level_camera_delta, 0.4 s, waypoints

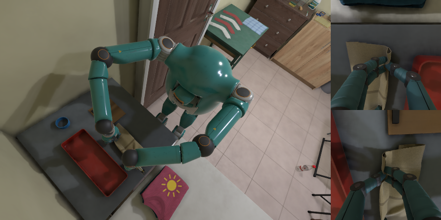R -115 900 280, 8 99 8, 66 -11 74, 0, tips 0 -8 146, 12 3 148, -12 3 147. L 10 897 147, 8 99 7, -68 11 -73, 0, tips 0 7 145, 12 -5 147, -12 -5 147. Base. Camera 924, 17 86 48, 98 -20 0

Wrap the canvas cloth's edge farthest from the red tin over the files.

R496504497500500500519t500489500i500516499m500515500 L496504497499500501518t500512500i500487500m500487500 B499500500
